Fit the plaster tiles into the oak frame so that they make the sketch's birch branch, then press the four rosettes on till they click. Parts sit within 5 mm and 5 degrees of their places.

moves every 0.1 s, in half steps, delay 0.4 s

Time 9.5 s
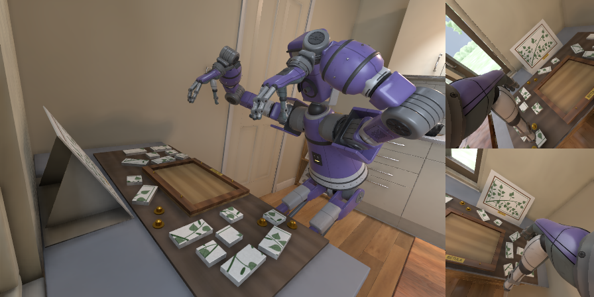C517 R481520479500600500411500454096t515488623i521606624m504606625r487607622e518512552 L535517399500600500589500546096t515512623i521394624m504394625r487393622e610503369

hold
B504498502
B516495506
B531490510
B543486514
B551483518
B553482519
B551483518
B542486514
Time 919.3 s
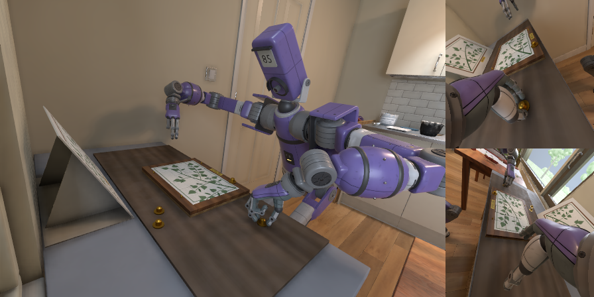C517 R448562491501600500520500402096t515489623i524605624m506605625r490540566e490525566 L537588376500600500584500446023t515472624i524434625m506434625r490460566e629534359

Lt500496500i500505500m500505500
Lt500496500i500505500m500505500
Lm500505500
Lt500501500i499500499m500505500
Lt500498500i499503499m500501500
Lt501490497i499507498m500503498r500500499
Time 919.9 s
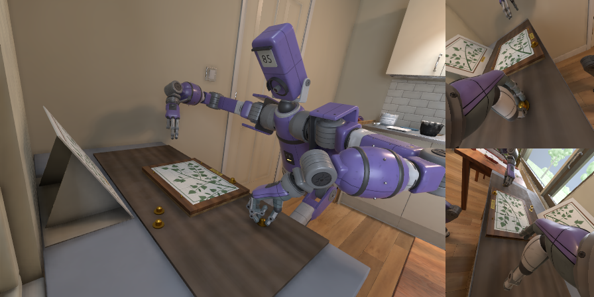C517 R448562491501600500520500402096t515489623i524605624m506605625r490540566e490525566 L537588376500600500585500447013t515468624i524439626m506439625r490460566e630534359

Lt502482494i499510497m499506496r500500497
L500500500t502480493i498510497m499508496
L500494500i498510496r500500497
L500486500i497511496r500500497
L499476502
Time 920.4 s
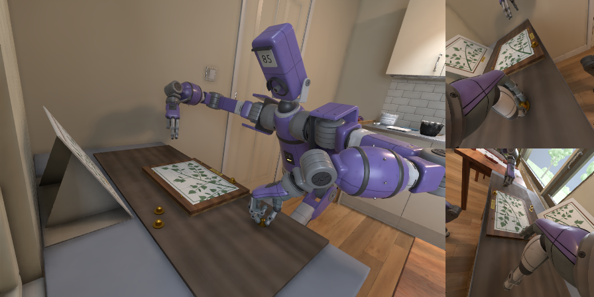C517 R448562491501600500520500402096t515489623i524605624m506605625r490540566e490525566 L537588376500600500585500447009t515466624i524442625m506443625r490459565e630534359

L499472502t503481493r500500497
L500474500i498512496m500508497
L500480500t503480492r500499497
Li497513495m500508496
hold
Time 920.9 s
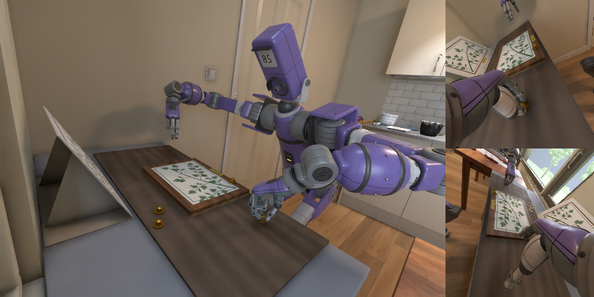C517 R448562491501600500520500402096t515489623i524605624m506605625r490540566e490525566 L537585376500600500585500447007t514465624i524442626m506444625r490459560e630533359

Lr500499499
hold
hold
L492478512500498500500
L482456529500496500500
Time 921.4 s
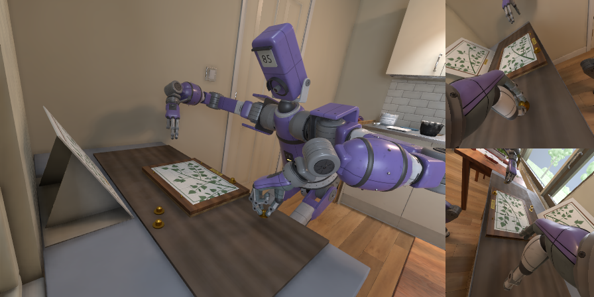C517 R448562491501600500520500402096t515489623i524605624m506605625r490540566e490525566 L537581376500600500585500447006t515465624i524442626m506444625r490458557e630533359

L469452552500492500500e471492486
L460460570500488500500
L450474586500486500500
L442490598500484500500
L439496603500482500500
L437498609502482501500e372502492
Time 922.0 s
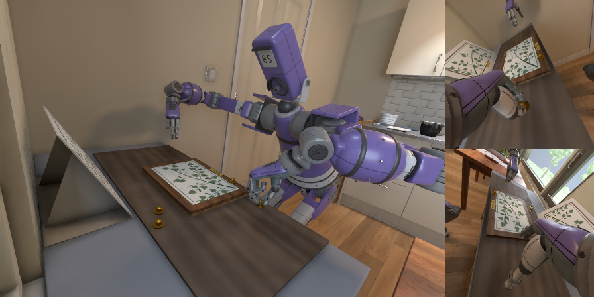C517 R448562491501600500520500402096t515489623i524605624m506605625r490540566e490526566 L534574382500600500586500449006t515465624i524442626m506444625r490458556e626532358

L439500606501482503500e366494505
L438500608499482502500
L438500605500482500500
L437500607502482501500
L439500603502482501500e364492565
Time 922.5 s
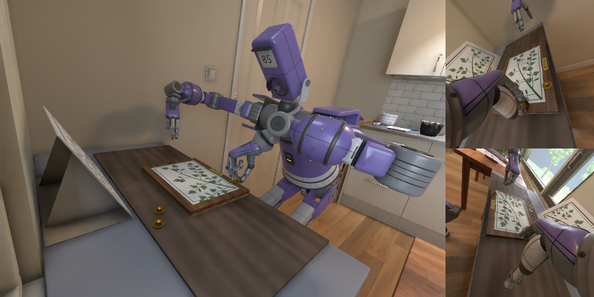C517 R448562491500600500520500402096t515489623i524605624m506605625r490540566e490526566 L518571408501600500593499463006t515465624i524442626m506444625r490458556e600533354

L441500604500482500500e371490576
L442502603499482502500e385490583
L446504596501484503500e405494586
L452512583501486503500
L461520568500488500500
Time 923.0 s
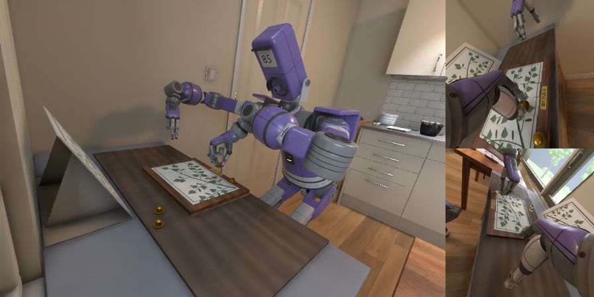C517 R448562491500600500520500402096t515489623i524605624m506605625r490540566e490526566 L502571436500600500598499478006t515465624i524442626m506444625r490458556e561531364

L471528550500492500500
L480530535i497514494m500507497r500499499
L488522519502498501500
L494514510502498501500
L498512503
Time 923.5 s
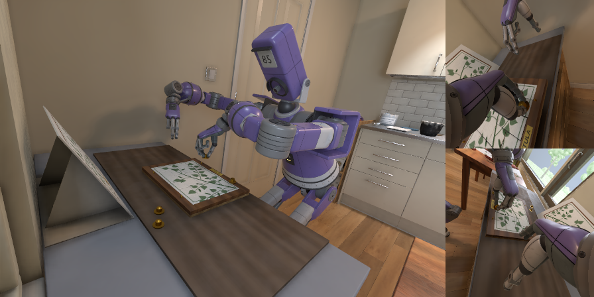C517 R448562491500600500520500402096t515489623i524605624m506605625r490540566e490526566 L488573460500600499600500493006t515465624i524442626m506444625r490458556e536531386

L500512500
hold
L500502500
hold
hold
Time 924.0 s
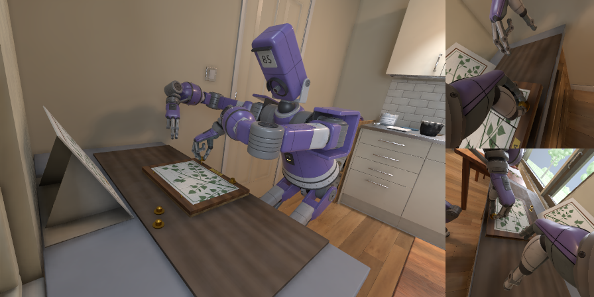C517 R448562491500600500520500402096t515489623i524605624m506605625r490540566e490526566 L485579465500600500600500495007t514465624i523442626m506444625r490457556e533534392

hold
L498502499501498498500
L498504499502498497500
L498508499
L500512500
L500516500e500502504
L500518500
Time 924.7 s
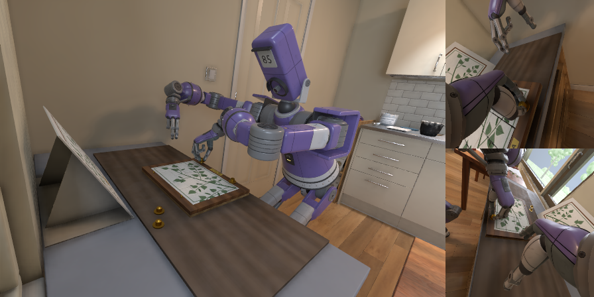C517 R448562491501600500520500402096t515489623i524605624m506605625r490540566e490526566 L485580465500600500600500496007t514465624i523442626m506444625r490457556e533535392

L500520500
L500524500
L500524500t503478492i499510496m499507496
L501522498498500496500
L503512499
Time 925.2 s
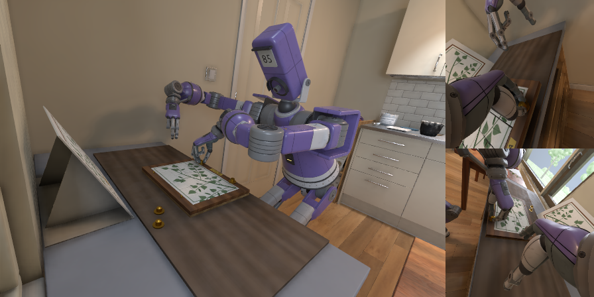C517 R448562491500600500520500402096t515489623i524605624m506605625r490540566e490525566 L484583465501600501600499496007t514466624i523443625m506445625r490457556e533536392

L502500501
L500498500
hold
hold
hold
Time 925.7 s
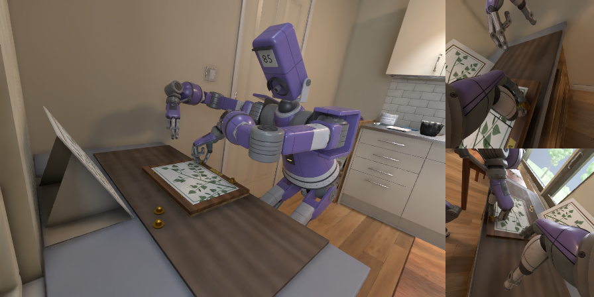C517 R448562491500600500520500402096t515489623i524605624m506605625r490540566e490525566 L484583465500600500600500496006t514467624i523444625m505447623r490457556e533537392

hold
Lt501489497i499506498m500503498
Lt500499500i500501500m500501500
Lt500501500i500499500m500499500
Lt500501500i500498500m500498500
Lt500501500i500497500m500498500
Lt500502500i500497500m500497500
Lt500503499i500497500m500497500
hold
Lt501500500i500498500m500496501r500502504
Lm500496501r500503506
